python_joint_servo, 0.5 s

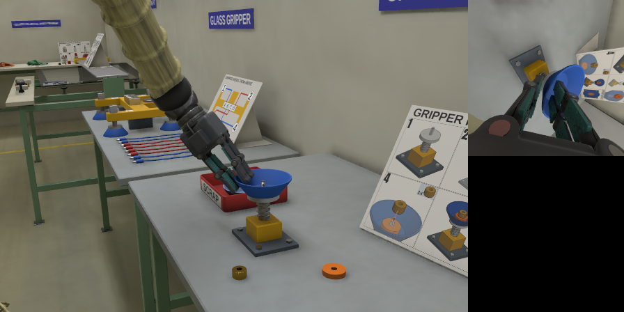R joints 134 20 43 119 -103 -62 32, 734 -87 139, 56 -26 -79, 71 -34 62, 23. Torso joints 592. Camera 585 -1044 458, 14 95 -27, 99 -15 -3
arm.servo_j([2.340, 0.341, 0.742, 2.081, -1.803, -1.090, 0.550])
arm.gripper.move(0.023)
torso.move(0.592)

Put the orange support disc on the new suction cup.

arm.servo_j([2.371, 0.341, 0.756, 2.100, -1.772, -1.099, 0.546])
arm.gripper.move(0.020)
